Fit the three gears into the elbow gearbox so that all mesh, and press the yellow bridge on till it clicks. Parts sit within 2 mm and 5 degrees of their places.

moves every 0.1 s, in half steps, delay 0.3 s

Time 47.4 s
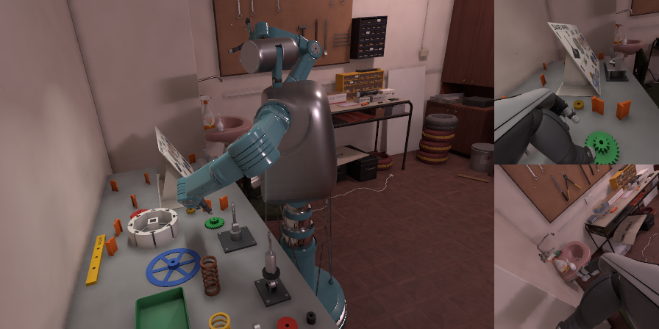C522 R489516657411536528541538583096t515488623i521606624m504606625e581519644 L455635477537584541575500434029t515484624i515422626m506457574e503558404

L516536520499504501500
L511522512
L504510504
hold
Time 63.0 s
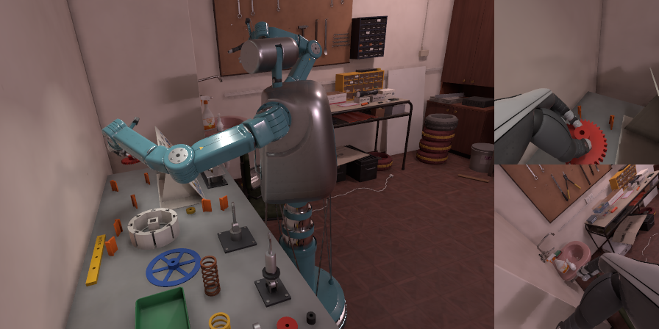C522 R489516657411536528541538583096t515488623i521606624m504606625e581519644 L380595529524578558592500462011t515472624i515437625m506455562e449581454

L543434586501496501500e486462538
L551448592
L558470594501498499500
L564488594501498499500
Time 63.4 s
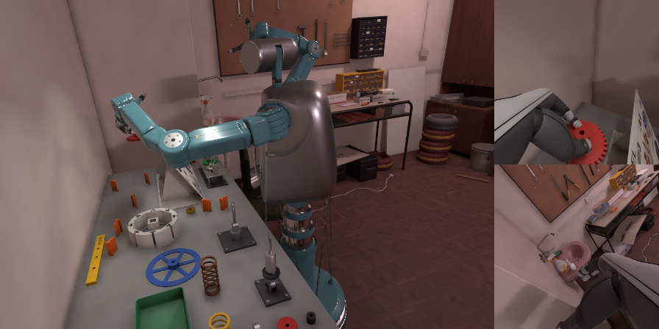C522 R489516657411536528542538583096t515488623i521606624m504606625e581519644 L385577544523578558593500464011t515472624i515437625m506455562e445571462

L569508591500496500500
L572522588
L572536586500498500500
L571548581500498500500
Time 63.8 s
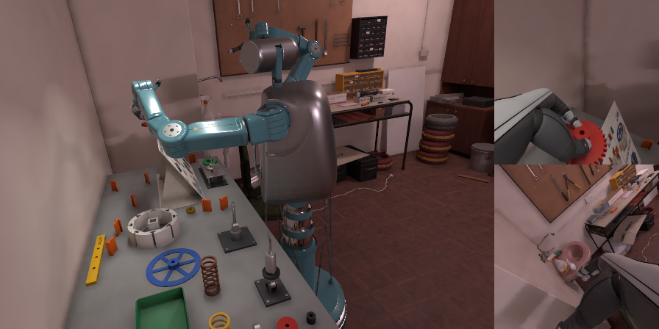C522 R489516657411536528542538583096t515488623i521606624m504606625e581519644 L397570563522577560594500466011t515472624i515437625m506455562e443567471

L570558574500498500500e503526541
L569564570501498499500e506528541
L566570567501498499500
L563574564500498500500
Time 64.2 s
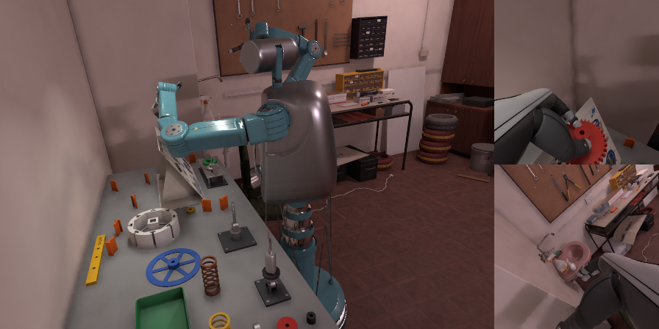C522 R489516657411536528542538583096t515488623i521606624m504606625e581519644 L412577581520578560595500468011t515472624i515437625m506455562e443571480

L562580560500498500500
L559584557500496500500
L556588554
L554588551500498500500e526546542
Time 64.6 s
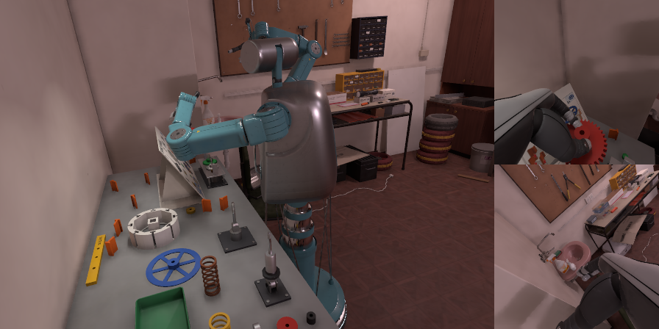C522 R489516657411536528542538583096t515488623i521606624m504606625e581519644 L426591595519578560595500469011t515472624i515437625m506455562e445578489

L545584542e524540535
L536572532500498500500e519526526
L521546519e508508514
L508522506e498494504
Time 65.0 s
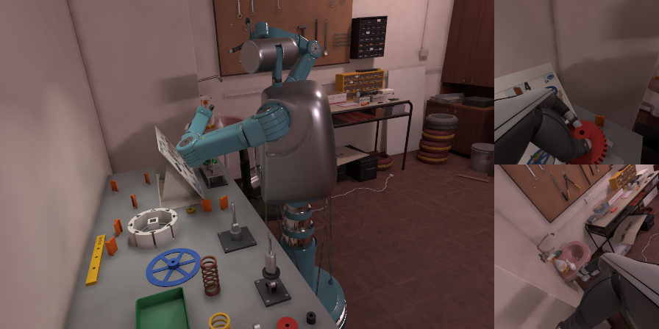C522 R489516657411536528542538583096t515488623i521606624m504606625e581519644 L437609607518578560596500471011t515472624i515437625m506455562e450588499

L500506500
hold
hold
hold
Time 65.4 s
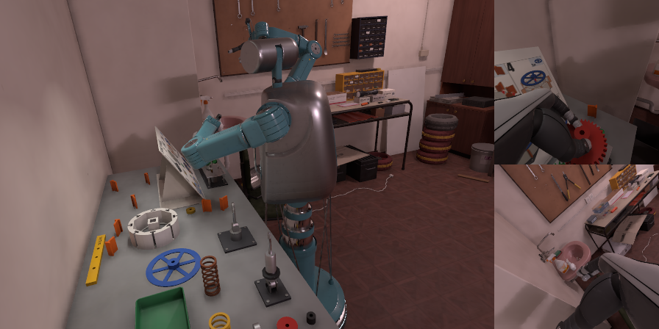C522 R489516657411536528541538583096t515488623i521606624m504606625e581519644 L443620611518577561596500472011t515472624i515437625m506455562e452591502

L497504500500502500500
L496510501500504497500
L497514500
L500512500
L500512500
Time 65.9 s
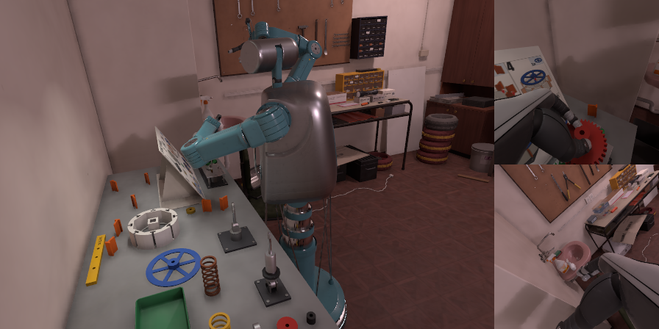C522 R489516657411536528541538583096t515488623i521606624m504606625e581519644 L442620611518577561596500472011t515472624i515437625m506455562e452591502

L500512500
L500508500
L500504500
Lt502483496
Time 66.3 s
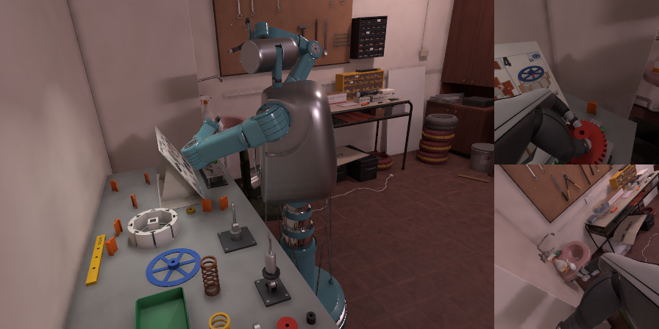C522 R489516657411536528541538583096t515488623i521606624m504606625e581519644 L442623611520577560596498470011t515472624i515437625m506455562e452592502

hold
hold
L500516500
L500532500
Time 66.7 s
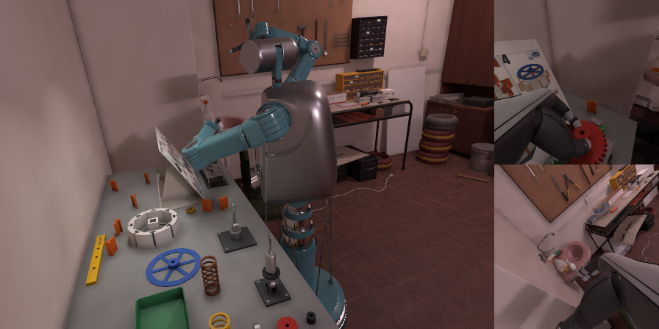C522 R489516657411536528541538583096t515488623i521606624m504606625e581519644 L442624611520577560596498470011t515472624i515437625m506455562e453593502

L500532500
L500520500
L500514500
L500510500
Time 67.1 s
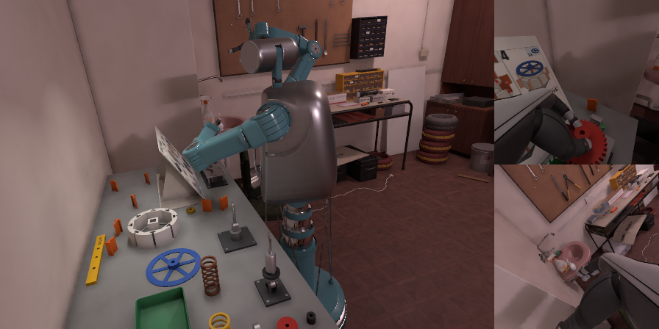C522 R489516657411536528541538583096t515488623i521606624m504606625e581519644 L442627611520577560596498471011t515472625i515437625m506455562e453595502

L500506500
hold
hold
Lt502487496i502511497
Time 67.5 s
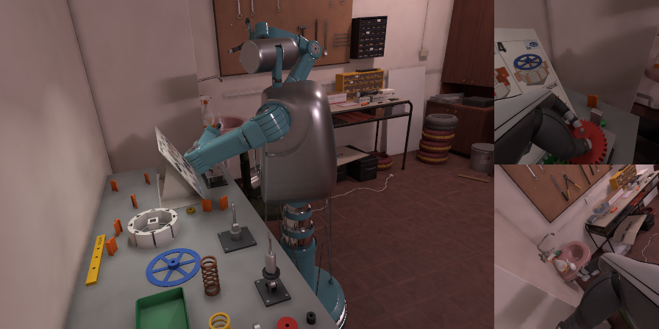C522 R489516657411536528541538583096t515488623i521606624m504606625e581519644 L442631611520577560596498470011t515472625i515437625m506455562e454596502

L499498501t501496499i501504499
L499496501t500501500i500499500
L500494500t500501500i500499500
L499484496t500501500i500498500e490486495
L498470489t500502500i500498500
L494446473499498499500t500505500i500495500m500500502
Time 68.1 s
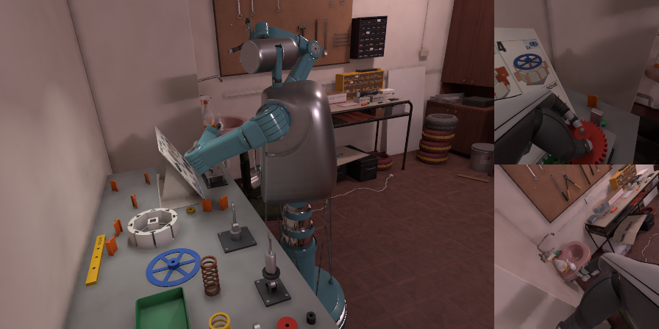C522 R489516657411536528541538583096t515488623i521606624m504606625e581519644 L442630611520577560596498470013t515474625i515436625m506455562e454596502

L490426457499494499500t500508500i500491500m500501506
L485412443497492500500e473456457
L484412433497492500500i500495500m500500506e472452450
L481414424497490500500t500501500m500500506e475454441
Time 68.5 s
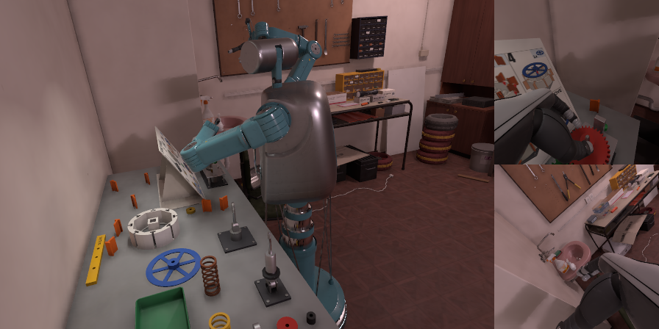C522 R489516657411536528541538583096t515488623i521606624m504606625e581519644 L441622608519577560596498472019t515477625i515432625m506455564e452593499

L481420419497490500500m500501505e479458437
L479424413497490500500e484458433
L477430409497490500500e489462428
L474436406497490500500m500500501e494464423
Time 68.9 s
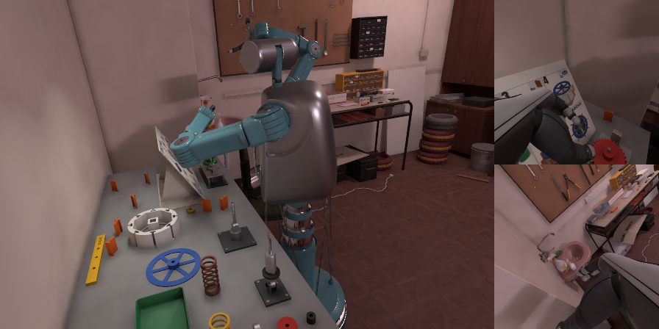C522 R489516657411536528541538583096t515488623i521606624m504606625e581519644 L437604593515578561598498478026t515482625i515425625m506456572e446584489

L475442403497492500500e500466418
L473450399497492500500e507472414
L471454396497490500500e514476413
L469462394499490499500e521480411
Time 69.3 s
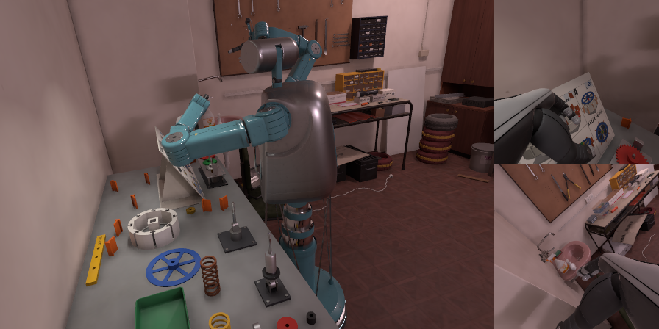C522 R489516657411536528541538583096t515488623i521606624m504606625e581519644 L432590574510579561599498485026t515482625i515425625m506457574e444576475

L471468393499490499500e528482407
L469476392497492500500
L468482390497492500500
L468490390497490500500
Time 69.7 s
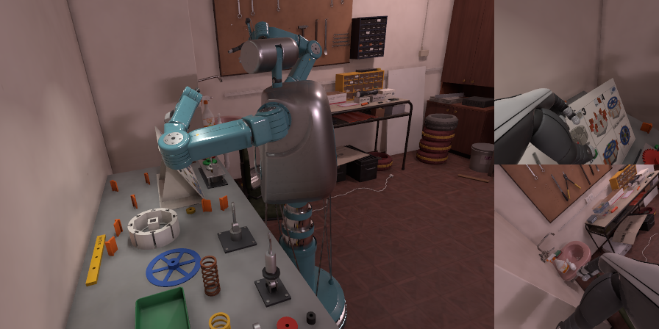C522 R489516657411536528541538583096t515488623i521606624m504606625e581519644 L426581553506579560600498492026t515482625i515425625m506457574e446571456

L468496390497490500500
L466504389497490500500
L465508390497490500500
L466516391497492500500e568492433
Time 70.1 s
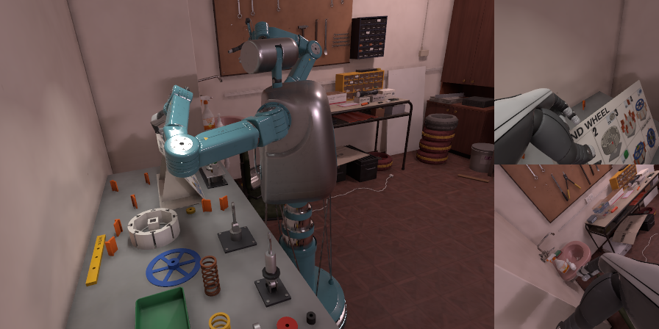C522 R489516657411536528541538583096t515488623i521606624m504606625e581519644 L419578530502580560600498499026t515482625i515425625m506457574e455570437

L466522391499492499500e571490438
L466528391500490500500e569490448
L466532394499490501500
L466538397499490501500
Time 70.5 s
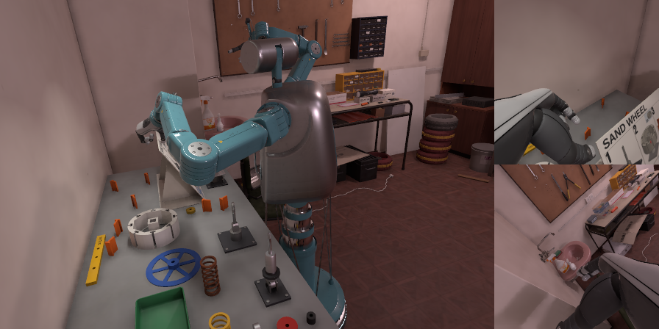C522 R489516657411536528541538583096t515488623i521606624m504606625e581519644 L412580507498581558600498505026t515482625i515425625m506457574e468569422

L465544399497490500500
L466550400497490500500
L466552403497492500500
L466558406499492501500
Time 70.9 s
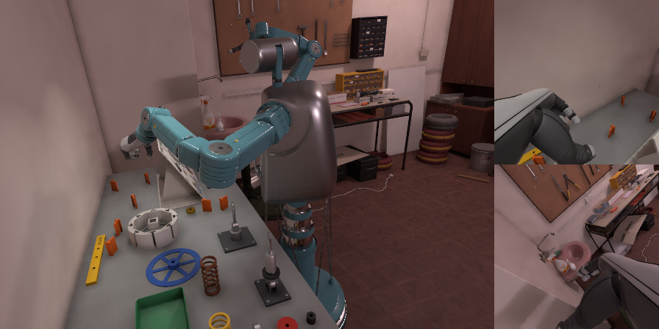C522 R489516657411536528541538583096t515488623i521606624m504606625e581519644 L405587485494582558599499512026t515482625i515425625m506457574e482567412

L466562408499490501500
L467566410497490500500
L470570413497490500500
L470574416499490501500
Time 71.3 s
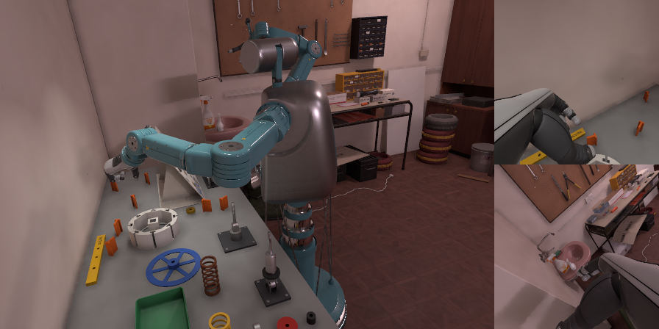C522 R489516657411536528541538583096t515488623i521606624m504606625e581519644 L397599465490582556598499518026t515482625i515425625m506457574e490566408

L470576418499490501500
L468580423497490500500
L470582427497492500500
L474578437497492500500
